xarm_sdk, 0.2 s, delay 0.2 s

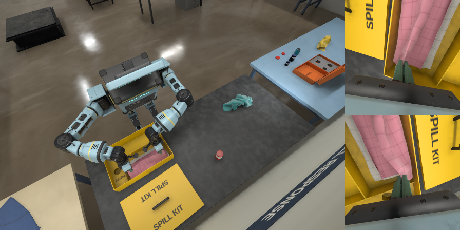R 523 -287 917, 24 0 -97, 97 0 24, 2. L 518 -62 916, 25 1 -97, -97 -1 -25, 2. Base. Camera 903 -121 1973, -48 23 -85, 51 86 -6
right.set_servo_cartesian([523.5, -287.3, 917.0, 166.0, -0.2, 90.2])
right.set_gripper_position(18)
left.set_servo_cartesian([518.1, -61.5, 916.0, -165.6, 0.4, -89.6])
left.set_gripper_position(19)
base.move(0.0, 0.0, 0.0)

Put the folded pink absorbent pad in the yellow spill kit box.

right.set_servo_cartesian([465.5, -287.6, 868.4, 166.5, -0.3, 90.2])
right.set_gripper_position(28)
left.set_servo_cartesian([461.5, -60.8, 868.1, -166.0, 0.2, -89.5])
left.set_gripper_position(31)
base.move(0.0, -0.1, 0.0)
